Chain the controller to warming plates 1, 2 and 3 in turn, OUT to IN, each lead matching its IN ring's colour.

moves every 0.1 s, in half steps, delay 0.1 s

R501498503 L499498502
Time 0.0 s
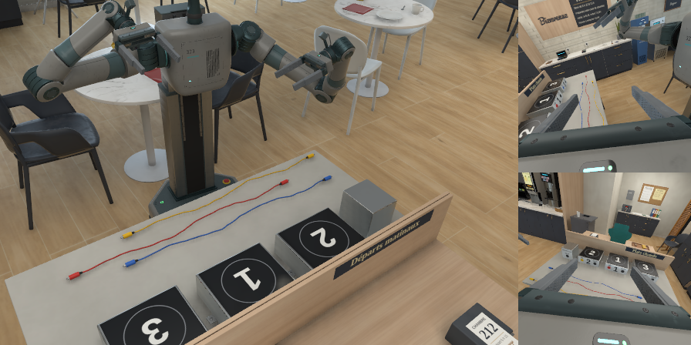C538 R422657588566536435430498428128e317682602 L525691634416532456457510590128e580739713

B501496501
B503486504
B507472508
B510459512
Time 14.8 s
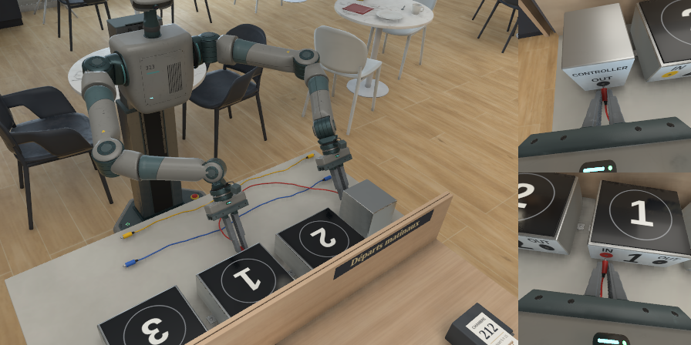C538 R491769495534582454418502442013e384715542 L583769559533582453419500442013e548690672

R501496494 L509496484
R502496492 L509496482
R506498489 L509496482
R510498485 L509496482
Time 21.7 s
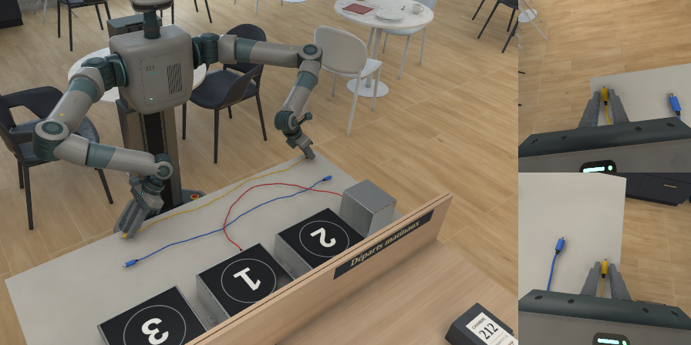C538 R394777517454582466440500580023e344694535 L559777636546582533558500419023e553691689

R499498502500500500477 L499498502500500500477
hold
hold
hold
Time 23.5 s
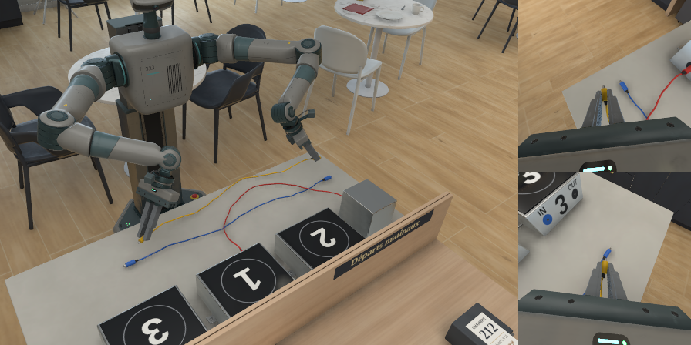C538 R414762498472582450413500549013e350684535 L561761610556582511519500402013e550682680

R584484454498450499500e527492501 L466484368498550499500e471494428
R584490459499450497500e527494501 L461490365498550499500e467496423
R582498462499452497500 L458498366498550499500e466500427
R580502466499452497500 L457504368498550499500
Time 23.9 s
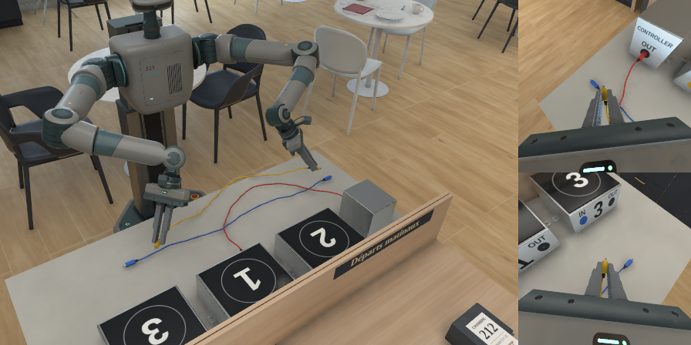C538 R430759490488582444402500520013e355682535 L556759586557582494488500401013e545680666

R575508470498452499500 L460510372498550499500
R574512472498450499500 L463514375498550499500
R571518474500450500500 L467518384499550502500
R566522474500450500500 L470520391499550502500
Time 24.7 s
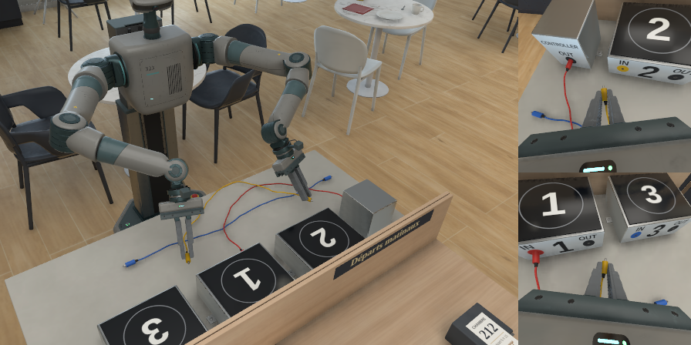C538 R452765481518582446405500468013e358687535 L546765549545582465439500421014e537686652

R536518476498454499500e503522499 L500520445497546501500
R531516480498460499500e507520499 L503516456497540501500
R527508478498472499500 L510508465497528501500e496520491
R523506478 L513506471e490524481
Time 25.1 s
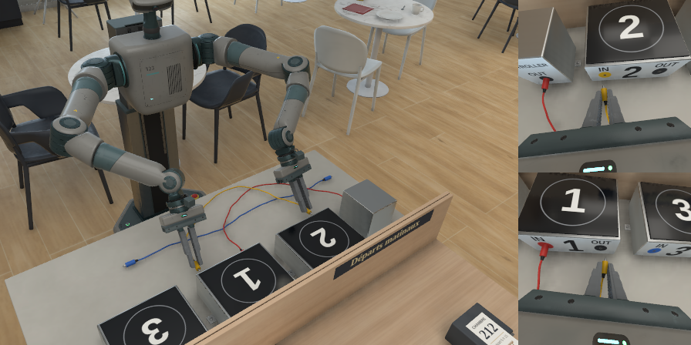C538 R458768476531582452416500446013e358690535 L546768540535582455421500439014e537688651

R516502483 L510506481
L508502489500502500500
L502498496
hold
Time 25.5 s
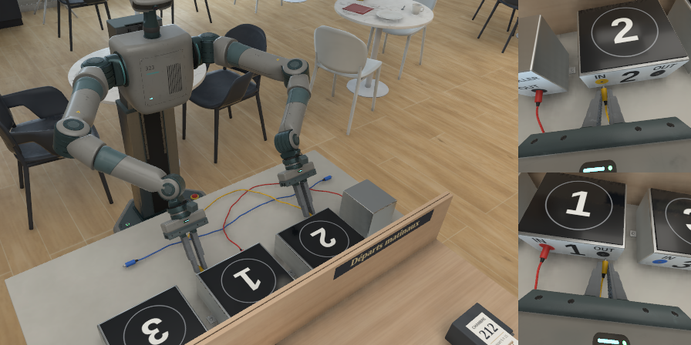C538 R461769474533582453418500442013e360691535 L548769536533582453418500442014e536690650

hold
hold
R502500508 L499498506
R508500511 L500496509
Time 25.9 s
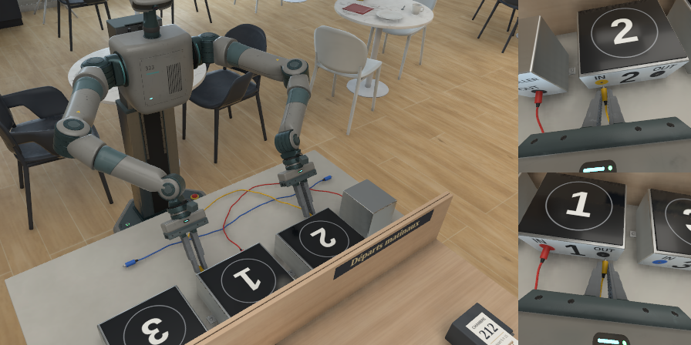C538 R461769474533582453418500442013e360691535 L548769536533582453418500442014e536690650

R510500510
R511500501 L503496504
R509498496 L504498500
R507498490 L506498497
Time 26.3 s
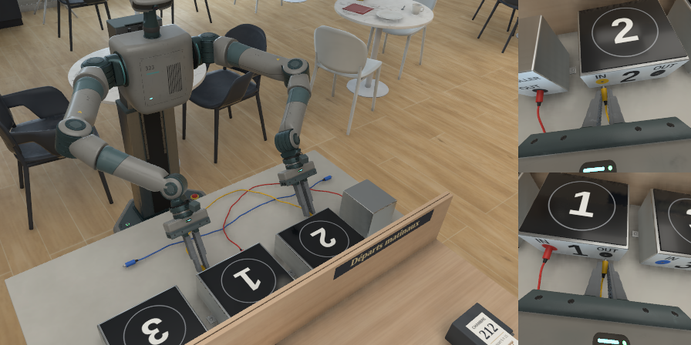C538 R462769474533582453418500442013e362692535 L549769537533582453418500442014e537690650

R508498489 L505498496
R509498487 L502498496
R510496485 L502498496
R512496486 L505498496
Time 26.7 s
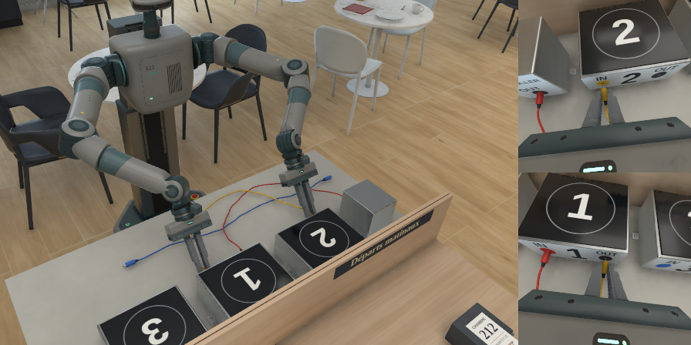C538 R464770472533582453418500442013e364692535 L549769536533582453418500442014e536690649

R512496482 L507498492
R512496482 L508500489
R513496480 L510500485
R512496482 L511500483
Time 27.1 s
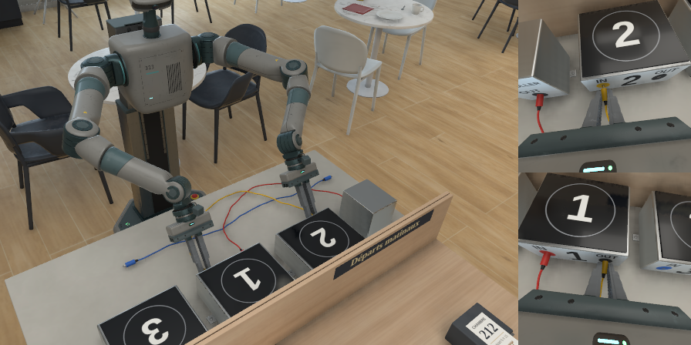C538 R465770471533583454418500442013e366693536 L550769534533582453418500442014e535690648

R507496488 L512498482
R506496489 L516498479
L514496478
R507496492
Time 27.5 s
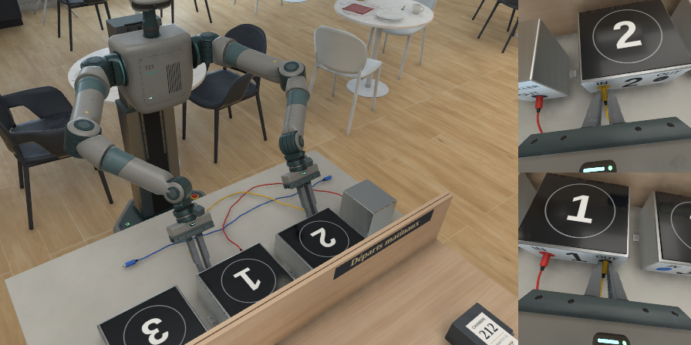C538 R465770471532583454418500442013e368693536 L551769534532583455418500442014e534691646

R505496496 L508498489
R503496499 L503498499
R499496502 L498496504
R498496504 L497496505
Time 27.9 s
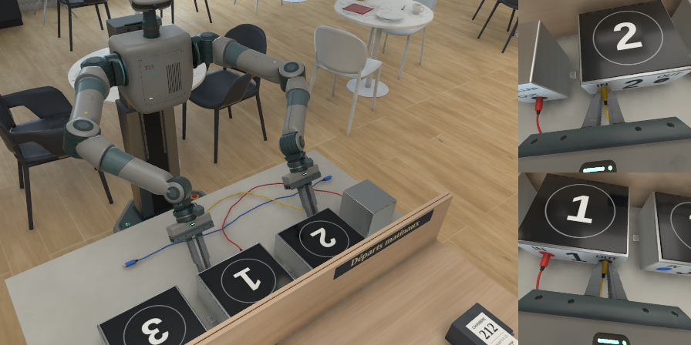C538 R465770471533582454418500442013e367693536 L551769533532583454418500442014e534691646

R498496504 L497496505
R498496504
hold
hold
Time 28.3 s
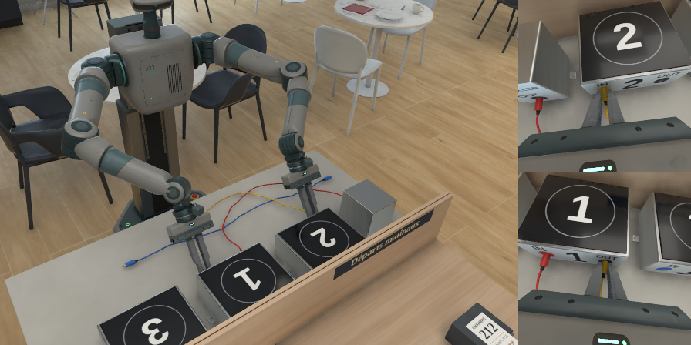C538 R465770471533582453418500442013e366693535 L551769533533582453418500442014e535691647

hold
hold
R497496505
R496494507
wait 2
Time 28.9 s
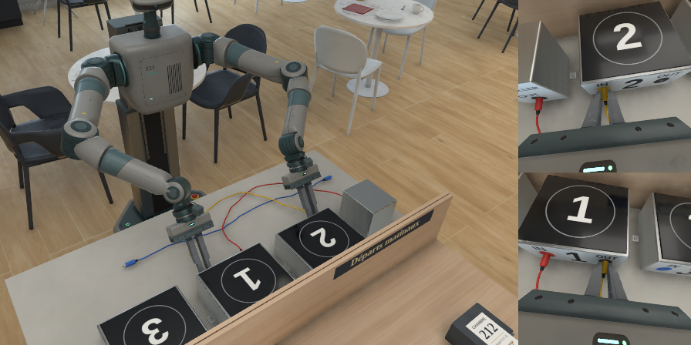C538 R465770471533582453418500442013e365692536 L551769533533582453418500442014e535691647

hold
R496494507502500501540 L497496505500500500540
R496494507502500501540 L497496505500500500540
R496494507500500500540 L497496505500500500538
R498498504500500500510
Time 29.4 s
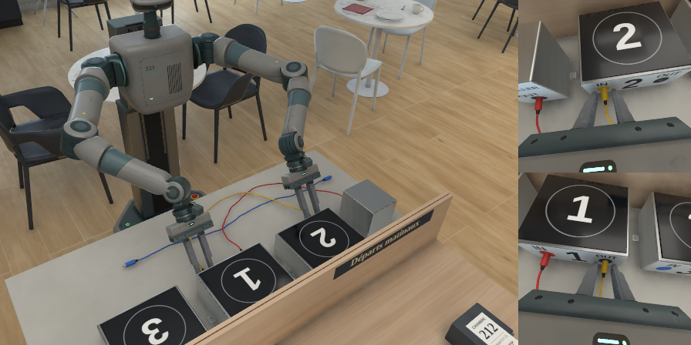C538 R464769472533582453418500442053e365692536 L551769533533582453418500442054e535691648

hold
hold
R494490506 L498492508
R485476515500502500500 L494476520500498500500
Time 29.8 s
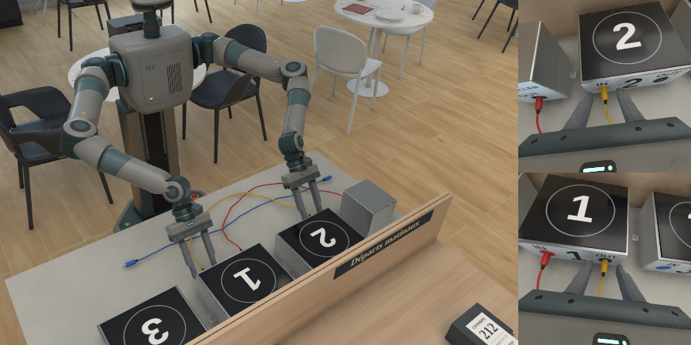C538 R464770472533582453418500442056e365692536 L551769533533582453418500442056e535691648

R476464519500508500500 L496464532500492500500
R469462520500520500500e488468501 L500462538500480500500
R460466519500532500500e496472500 L505466546500470500500
R450470516500542500500e497474501 L513470552500462500500
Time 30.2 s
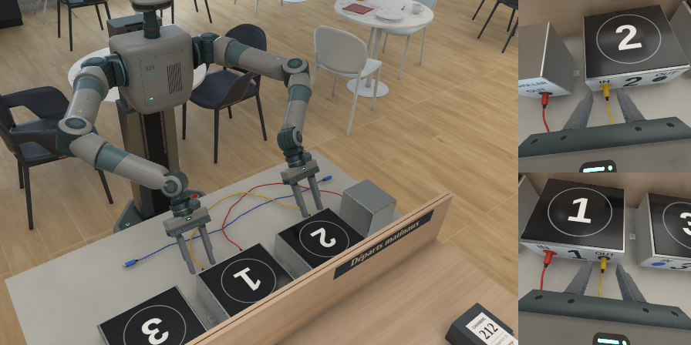C538 R462765474532582452416500445056e362689535 L551765537534582455420500439056e537688650

R440472518500546500500e496480500 L516472563500456500500
R433474519500548500500e493478501 L521474570500454500500
R428476520500548500500e488482501 L523476576500452500500
R422478522500550500500 L527480580500454500500
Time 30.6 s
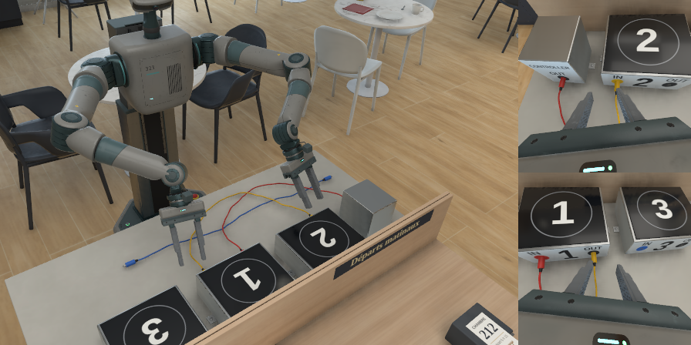C538 R452761476518582445405501470056e359684535 L553760547545582464438499421056e538683653

R421482521499550502500 L530484584501454498500e508482515
R416488521501550503500 L533488586501454498500
R416492521501548503500 L532492588502452501500
R414494520502548501500 L534496589502452501500
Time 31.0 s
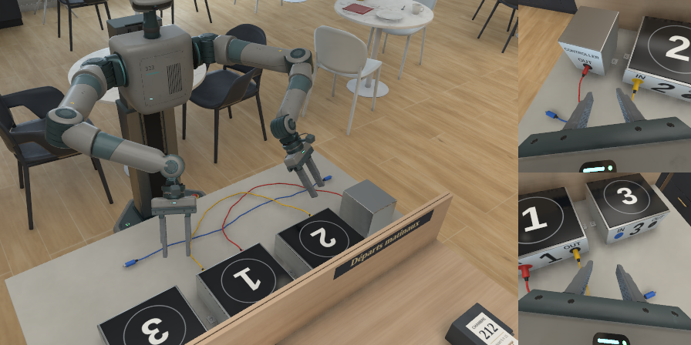C538 R439758479502582442400500496056e355682535 L558758560553582477460500408056e540681657

R414496520500550500500 L536498590500452500500
R414500520500550500500 L534500589500454500500
R417504519500550500500 L534504589500452500500
R420508518500550500500 L533508586502452501500
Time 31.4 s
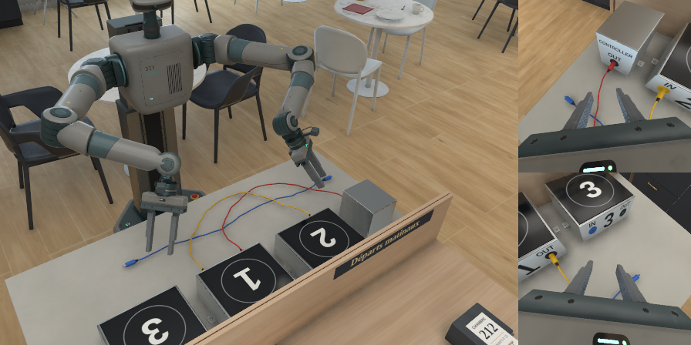C538 R427758481489582444402501520056e353682535 L563758572556582489482499402056e542680660

R424510518500548500500 L532512581503452499500
R427514517501548503500e503508499 L530516575501454498500e503510504
R432518516501548503500 L526518571501454498500
R440520515501550503500 L524522565500454500500
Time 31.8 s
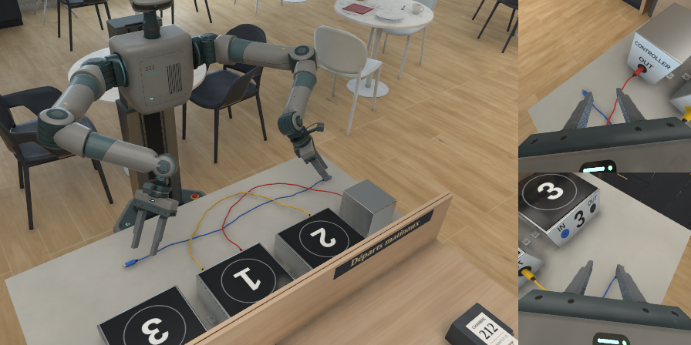C538 R415760483475582448411501545056e350683535 L568760585557582504508500400056e544682663

R447524514500550500500 L521524559500454500500
R453528516500550500500 L517530552500452500500
R461530513500546500500 L512530541500456500500
R472528510500542500500 L506528531500460500500
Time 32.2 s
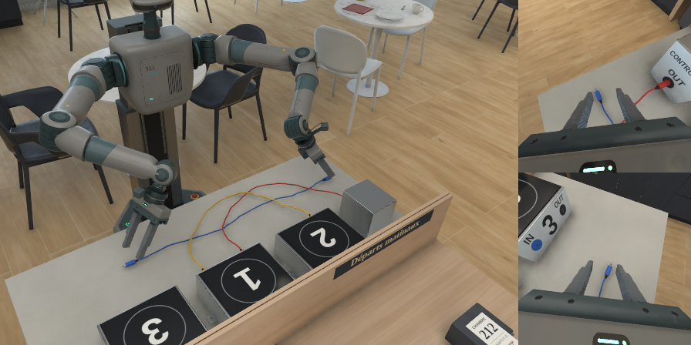C538 R405764486460582459428500570056e352687535 L572765595553582520536500407056e544685663

R482524508500534500500 L503524520500466500500
R489518508500526500500 L500520513500474500500
R494510506500518500500 L500512509500482500500
hold
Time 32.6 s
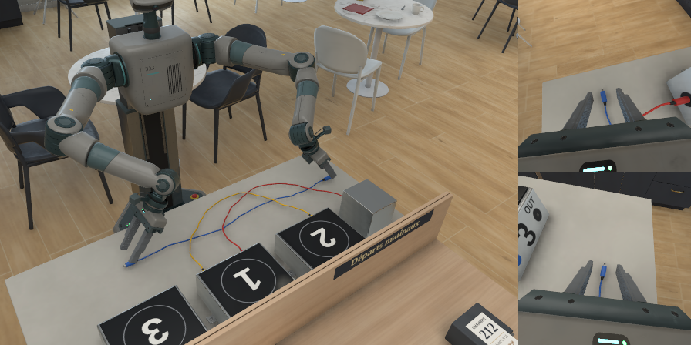C538 R402769486453582467442500582056e355690535 L572769598549582530552500415056e543689660

hold
R499498502
hold
hold
hold
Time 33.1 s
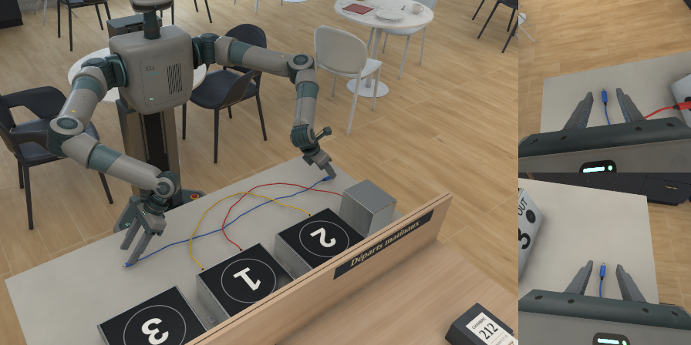C538 R402769487452582469445500584056e356690535 L572769598548582531555500416056e543689660

hold
R500500500
hold
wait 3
R503508504500498500467 L499510506500500500467
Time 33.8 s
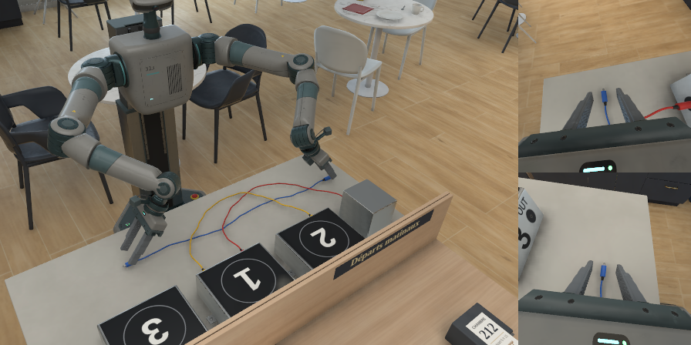C538 R402770486452582469445500584056e356690535 L572769598548582531554500416056e543689660

R504520505 L500522509
R504532505 L500534509500498500500
R504536505 L501538507
R503532504 L500532504
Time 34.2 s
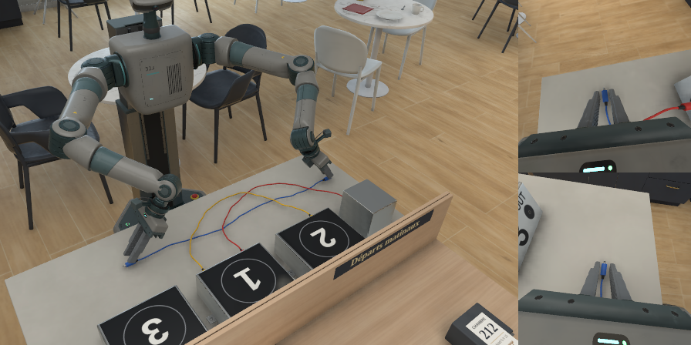C538 R403774487452582468444500583023e357693535 L572774599548582531555500416023e543692660

R501524503 L498524504
R499512502
L499504502
hold
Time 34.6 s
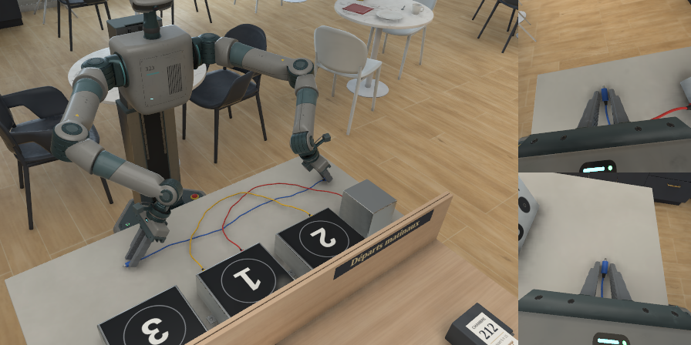C538 R403777487452582468444500583023e358694535 L572777600548582532555500417023e542693659

R498498504498500499477 L499498502500500500477
L499498502
hold
R499498502
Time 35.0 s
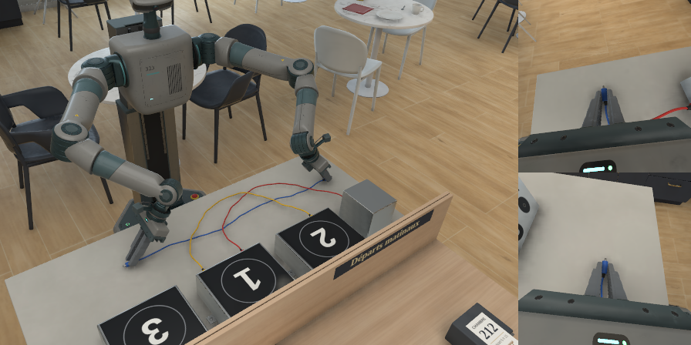C538 R403777487453582468444501583013e357694535 L572777600548582532555500417014e542694659

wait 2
R506482494500498500500 L497482501500502500500
R509466487500494500500 L495466497500504500500
R516452479500484500500 L491452491498514499500
R519448474500474500500 L486448483498526499500
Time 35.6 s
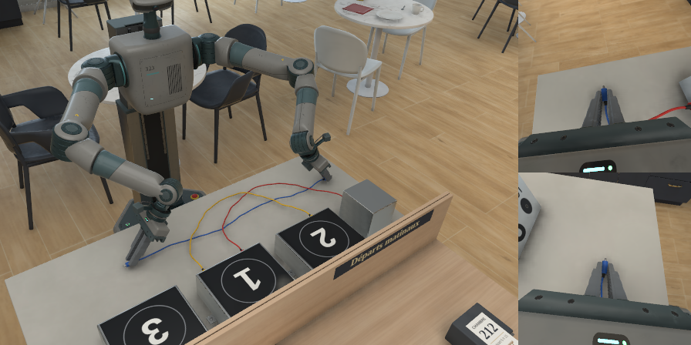C538 R404775486453582468444500583013e358694535 L572776599548582531554500416014e543693660

R522448468500462500500e496466500 L477448472496536498500
R523448465500456500500 L465448459496542498500
R525450461500452500500 L454450446496546498500
R525454461500450500500 L442454435496548498500e490470485
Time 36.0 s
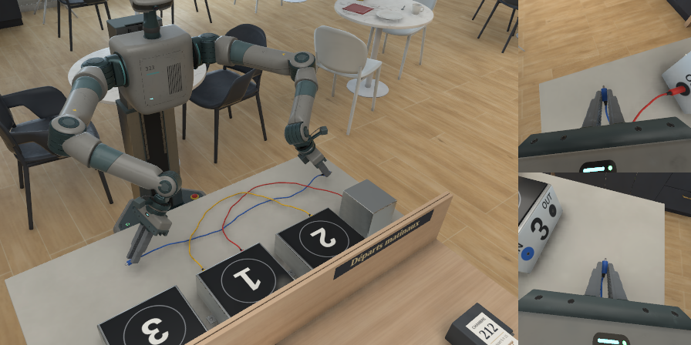C538 R408766480460582459428500569013e355687535 L569767594554582520537498407013e544686662

R525460461498450499500 L431460422496548498500e481470472
R523466462498450499500 L420466412496548500500
R524472463498450499500 L412472402496548500500
R523478465500450500500 L407480398495548502500
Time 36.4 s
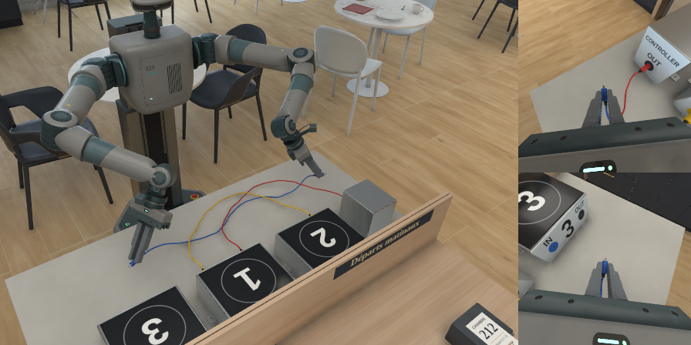C538 R412760474473582449412500547013e350684535 L558761581558582504512496401013e541681657

R522486467500450500500 L404486391493548501500
R522492471500452500500 L403492389493548501500
R521498470498452499500 L402500386495548502500e454504437
R521502473498452499500e474502502 L403504384495548502500
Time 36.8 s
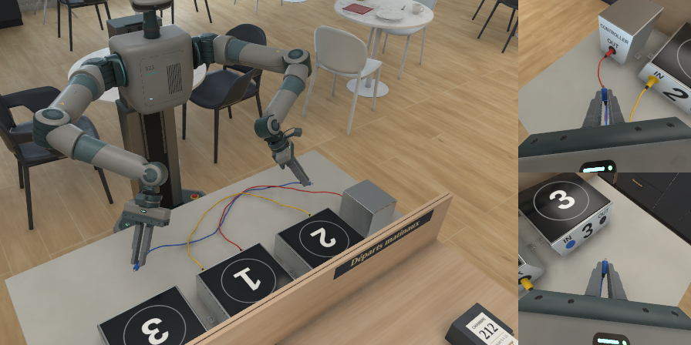C538 R415759469485582445403500525013e346683535 L545759566556582488489494401013e537681651

R521508473498450499500 L408510384495548502500
R523512474500450500500 L414514386495548502500
R525516475500450500500 L423518390495548502500
R525520475500450500500 L432522395494548503500
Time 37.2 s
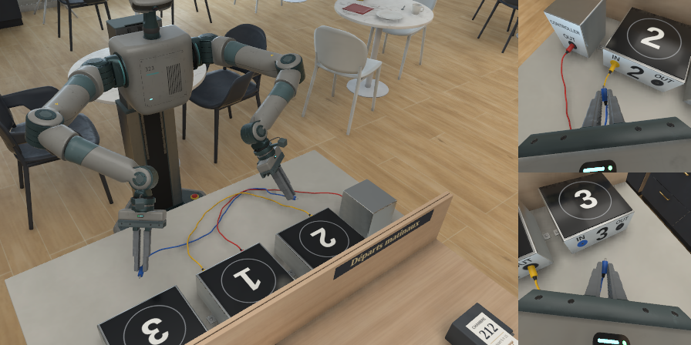C538 R419760464503582443400500495013e340684535 L529761545550582471461491408013e528683639

R526522473498450499500 L443524403494548503500
R528524474499450497500 L454524412494548503500
R526524473499450497500 L467524421494550503500e484530483
R526520473498450499500 L478522431495548504500
